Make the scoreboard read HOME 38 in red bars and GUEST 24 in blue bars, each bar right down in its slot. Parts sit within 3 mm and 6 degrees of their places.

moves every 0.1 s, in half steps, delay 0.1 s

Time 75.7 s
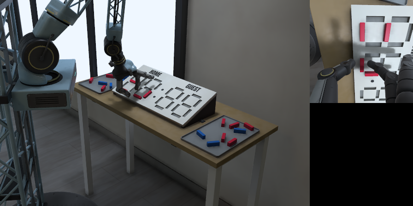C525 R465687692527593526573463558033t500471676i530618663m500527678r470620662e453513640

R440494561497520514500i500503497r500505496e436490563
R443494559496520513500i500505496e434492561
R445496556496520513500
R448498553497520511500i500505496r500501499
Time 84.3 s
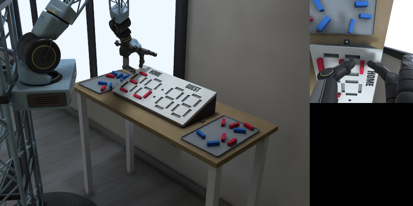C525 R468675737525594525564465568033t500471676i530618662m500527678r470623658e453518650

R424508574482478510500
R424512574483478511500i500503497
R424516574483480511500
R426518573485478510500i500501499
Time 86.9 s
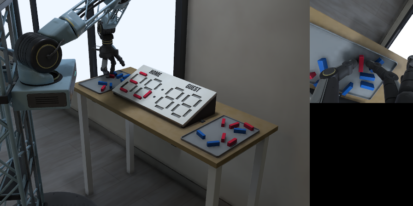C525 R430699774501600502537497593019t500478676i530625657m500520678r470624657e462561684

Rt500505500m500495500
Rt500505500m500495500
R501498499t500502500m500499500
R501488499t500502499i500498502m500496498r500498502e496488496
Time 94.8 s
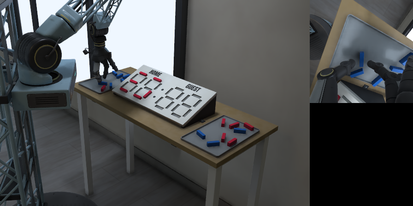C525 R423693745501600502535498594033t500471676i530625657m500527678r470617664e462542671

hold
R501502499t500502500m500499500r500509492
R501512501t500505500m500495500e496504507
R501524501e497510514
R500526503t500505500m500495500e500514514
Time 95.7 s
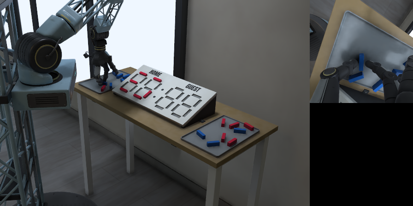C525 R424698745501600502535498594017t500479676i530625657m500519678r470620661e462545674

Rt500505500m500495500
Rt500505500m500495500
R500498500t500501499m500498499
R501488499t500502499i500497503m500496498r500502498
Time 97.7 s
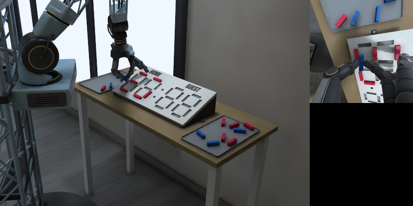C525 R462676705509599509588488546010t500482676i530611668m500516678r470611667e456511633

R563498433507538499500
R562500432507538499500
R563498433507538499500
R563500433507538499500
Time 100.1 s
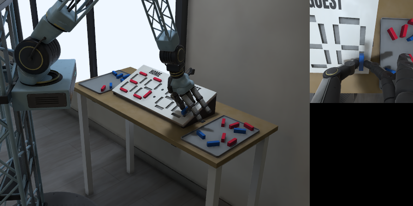C525 R532686637524595519568497427010t500482676i530611668m500516678r470610667e472518591

hold
hold
hold
R500504500500502500500
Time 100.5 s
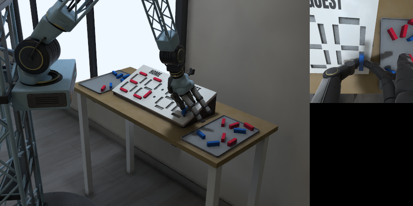C525 R532686637524595519568497427010t500482676i530611668m500516678r470610667e472517591

R501508501
R504510504499502501500
R504508504
R503506503501500499500
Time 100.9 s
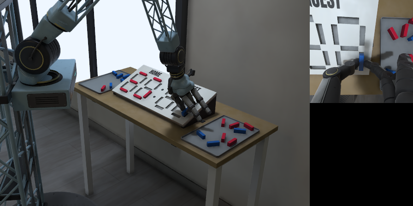C525 R532687637524595518567497426010t500482676i530611668m500516678r470610667e473519593

R503504503503500497500
R501506501507500493500
R499506499511500489500
hold
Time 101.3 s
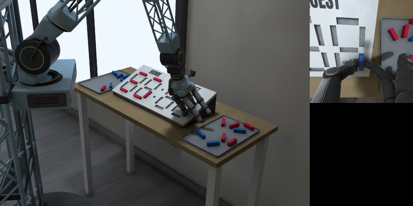C525 R533689637527594521567498426010t500482676i530611668m500516678r470610667e473518598

R500502500504500496500
hold
hold
R500500500i500505497m500496499
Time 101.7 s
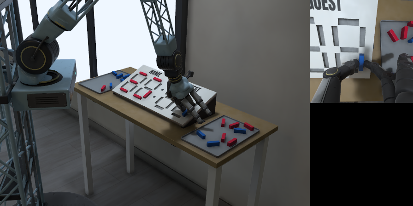C525 R533689637530592524567498426010t500482676i530611668m500516678r470610667e472518599

Rt500501500i500502499m500499500
Rt500499500i500499500m500501500
Ri500498502
Rt500498500i500497502
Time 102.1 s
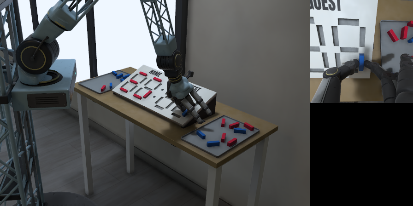C525 R533689637530592524567498426011t500482676i530612667m500517679r470610667e472518600

R500498500t500498500i500501500m500501499
R499496499t500496500m500503499
R497494497t500492500i500505497m500507500r500505497
R497488494t500490500i500508493m500509500r500509494
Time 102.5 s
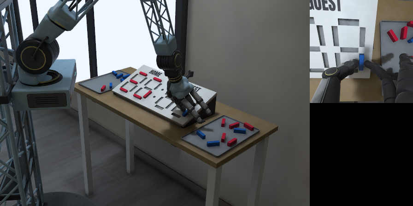C525 R533688637530592524567498426016t500479676i530612668m500519678r470610667e472517599

R501480493t500492500i500509493r500510493
R511474489499500501500i500505496m500504500r500509493
R522472486i500505496r500506495
R535476484497502503500i500505496
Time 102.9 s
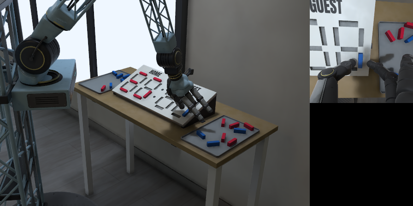C525 R534684636529593523567498426032t500471676i530618663m500527678r470622660e470516590

R545484485496504507500i500505496r500502498
R554490488494506509500i500505495
R558494487493506510500
R568498488493506513500i500504497
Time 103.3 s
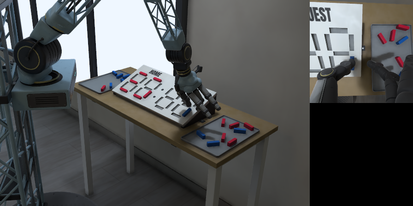C525 R543681633526595519565498424033t500470676i530621660m500527678r470624657e474522575

R586504486490508516500i500503497
R600512483487510519500i500505496
R600516486485510519500i500502498
R597520489485510519500
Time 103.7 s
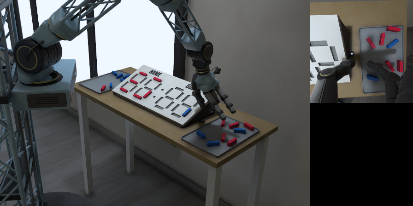C525 R560682630515598511560500420033t500470676i530624657m500527678r470624657e486537569

R597524489485510516500e564582538
R590530491486510514500e560580545
R578532492487508510500e551576545
R558530492492504506500e537560534
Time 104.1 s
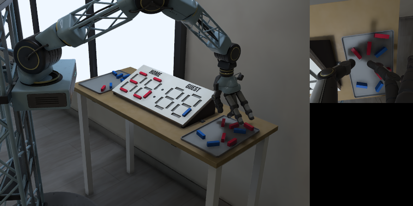C525 R577687628504600502555499417033t500470676i530625657m500527678r470624657e495551574

R537528494496502501500e524542521
R520520497
R507514499499500499500
R501506501
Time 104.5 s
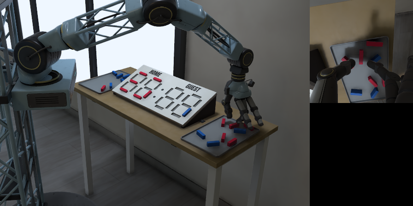C525 R586693626501600498554498416033t500470676i530625657m500527678r470624657e502561578

hold
hold
hold
R501512501t500503500m500498500
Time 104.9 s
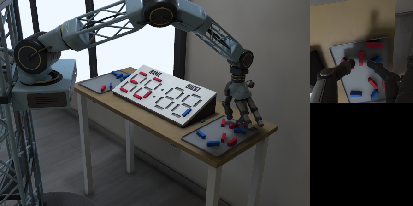C525 R586693626501600497554497416033t500470676i530625657m500527678r470624657e502561578

R503526506500498500500t500506500m500496500
R503530506
R501522504t500505500m500496500
R500510500t500505500m500496500
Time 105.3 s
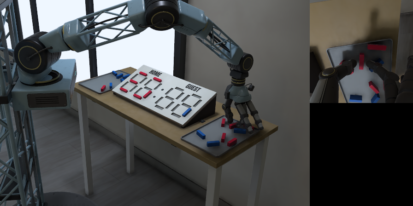C525 R587698627501600497555497416024t500476676i530625657m500523678r470624657e503565579

R500504500t500505500m500496500
Rt500505500m500496500
Rt500505500m500496500
Rt500505500m500496500
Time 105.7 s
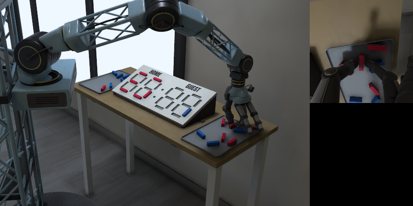C525 R587699627501600497555497416014t500481676i530625657m500518678r470624657e503565579

R500498500t500505500m500496500
R499488501t500501500m500499500
R499476501t500502498i500496504m500496498r500496503
R493454504i500493506m500495498r500493506
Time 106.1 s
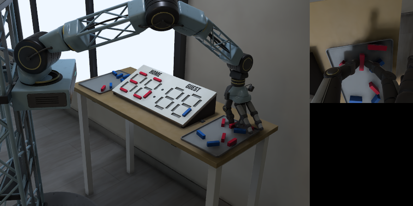C525 R587697627501600497555497416011t500483676i530624657m500518678r470624658e503564579

R486436509t500504499i500493506m500494498r500493506
R471422521501498499500t500504499r500494505
R455418537503498497500i500495504r500493505e462422505
R438426552504496496500i500495503r500494504
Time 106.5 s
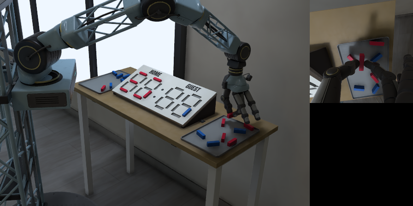C525 R581682632503600499555497417010t500483676i530617663m500517678r470615664e497552578

R427438560504496496500
R420454564504496496500i500497502r500497502
R417464567504496496500i500497502
R413474572504494496500
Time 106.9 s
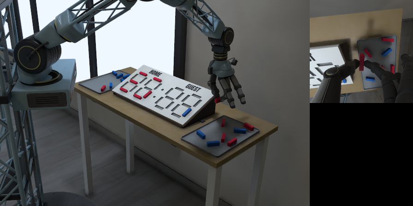C525 R568672642506600501557497418010t500483676i530613666m500517678r470611667e490540580

R413480569507494496500e461448529
R413486569507496496500e462450533
R412490570506496494500
R410494572504496496500
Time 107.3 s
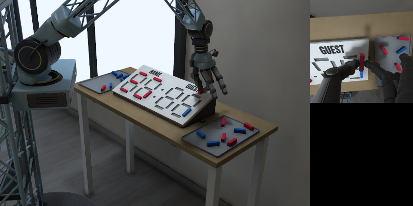C525 R550669657510599505560498420010t500483676i530611668m500517678r470611668e482528586

R412498570504496496500
R414498570506496494500
R413502572506494494500
R413504572506496494500e465470558
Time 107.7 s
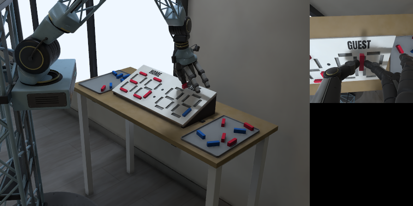C525 R530668673515598509562498422010t500483676i530611668m500517678r470611668e473519598

R413506572504496496500e462472567
R412508573504496496500e462474570
R412508573506494494500e461478571
R413512572506494494500
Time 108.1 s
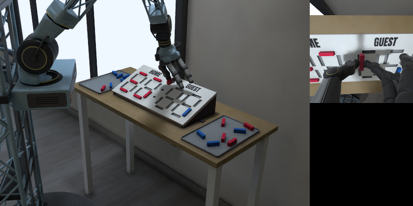C525 R512670687519597513564498423010t500483676i530611668m500517678r470610668e465513612

R413512572506496494500e472492562
R414514570504496496500e489502548
R419516569503496494500e492506548
R417518570504496496500e484506562
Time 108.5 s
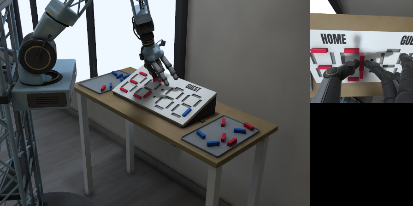C525 R495673702522596516567497425010t500483676i530611668m500517678r470610668e461513624

R419522571504496496500e474506575
R431522561503498497500e478508568
R450520549
R472516531
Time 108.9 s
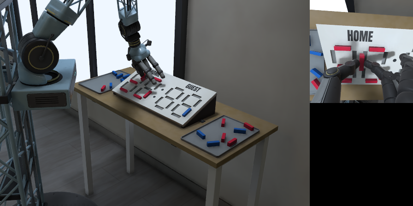C525 R482677713524595518568497426010t500483676i530611668m500517678r470610668e458514635

R489514517
R497508506
hold
hold
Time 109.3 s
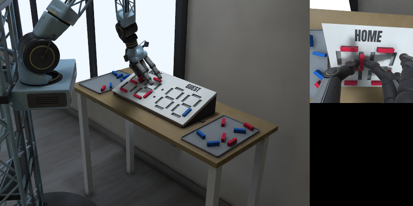C525 R479679717524595518568497426010t500483676i530611668m500517678r470610668e458516640

hold
hold
R501506501
R503510503500498500500
R503512503
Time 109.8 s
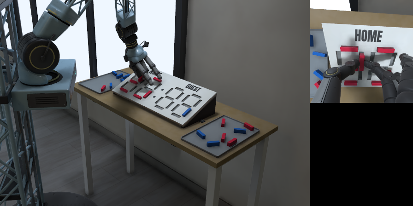C525 R480680717524595518568497427010t500483676i530611668m500517678r470610668e458517641

R503508503
R503504503
R504502504501500499500
R501502501504500493500
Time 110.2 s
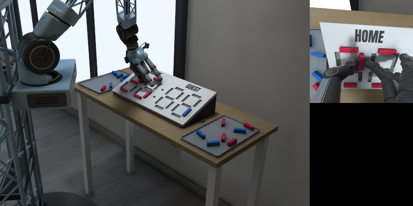C525 R480681718524595518568497427010t500483676i530611668m500517678r470610668e459518642

R499504499510500487500
R497504497510500490500
hold
R501502499501500499500
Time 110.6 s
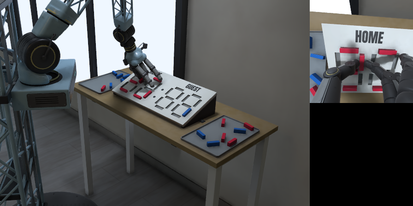C525 R480682718529593523568497427010t500483676i530611668m500517678r470610668e456517645

hold
hold
hold
R500500500t500501500m500497499
Rt500501500m500499500
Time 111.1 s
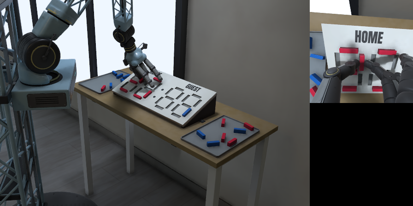C525 R480682718530592524568497427010t500484676i530611668m500517678r470610668e456517645

Rt500499500m500501500
Rt500499500
R499500501t500498500m500501500
R497498500m500501500
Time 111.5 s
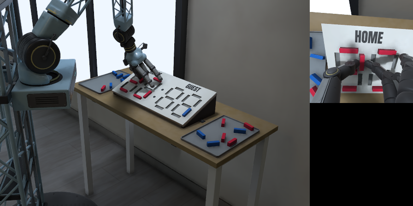C525 R480682718530592523568496427012t500483676i530611668m500519679r470610668e456517645

R499496499t500493500i500501499m500505499r500501499
R499494499t500489500i500507495m500508500r500507495
R496486499i500511492m500508500r500511492
R487478502t500493500i500510493m500504500r500510493
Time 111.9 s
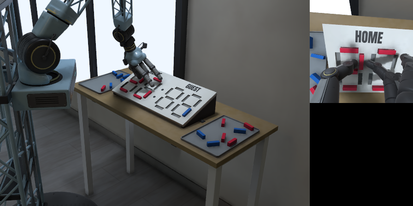C525 R480681717530592523568496427028t500474676i530616664m500525678r470616664e454516644

R475470514500498500500i500508494r500508494
R465466533497494500500
R457472553492484500500i500502498r500502498
R454480564486472500500
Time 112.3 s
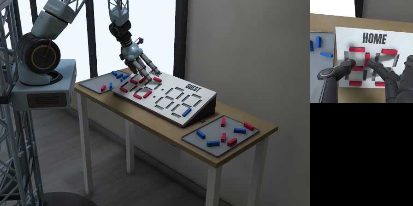C525 R473674723529593523572495431032t500471676i530624658m500527678r470624658e449512645

R455488565483466500500r500501499
R460492564483466500500i500503497r500503497
R461494563484466502500
R461498563484464502500
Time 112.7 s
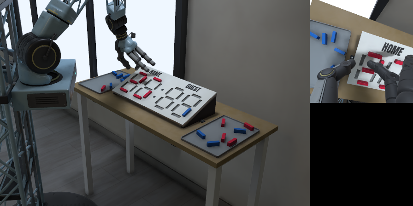C525 R464673737524595518586488451032t500471676i530622660m500527678r470622659e453518650

R462500564486464503500
R462502564486464503500
R464504565487464504500i500504496
R464508565489464503500
